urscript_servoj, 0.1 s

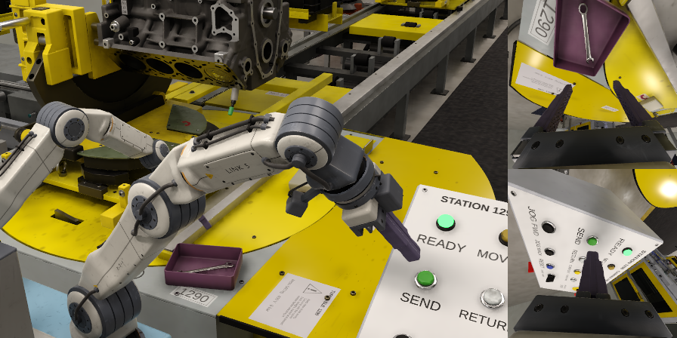R joints 99 29 34 32 93 -10, 327 -713 585, 47 -42 -78, 88 26 39, 0. L joints -12 45 84 32 29 -56, 863 -7 178, 36 -34 -87, 68 73 -1, 80. Torso joints 439. Camera -378 -872 1032, 79 44 -42, 49 -87 -1
servoj([1.7266, 0.4982, 0.6009, 0.5574, 1.6221, -0.1757]) # right
rq_move(255) # right
servoj([-0.2150, 0.7902, 1.4607, 0.5666, 0.5041, -0.9835]) # left
rq_move(0) # left
set_torso([0.439])

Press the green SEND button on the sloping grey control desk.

servoj([1.7265, 0.5256, 0.5619, 0.5606, 1.6265, -0.1652]) # right
servoj([-0.2152, 0.7902, 1.4607, 0.5659, 0.5039, -0.9827]) # left
